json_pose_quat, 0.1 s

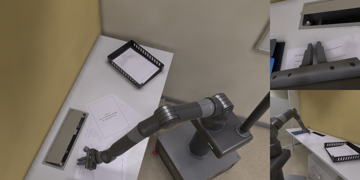R 892 -152 16, 68 -41 -61, -52 -86 0, 13. Camera 917 447 1599, -29 -47 -83, -88 47 4
{"arm": {"position": [0.892, -0.152, 0.016], "rotation": [0.118, 0.863, -0.240, 0.428], "gripper": 0.013}}

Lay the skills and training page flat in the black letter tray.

{"arm": {"position": [0.890, -0.151, 0.011], "rotation": [0.117, 0.866, -0.240, 0.423], "gripper": 0.008}}
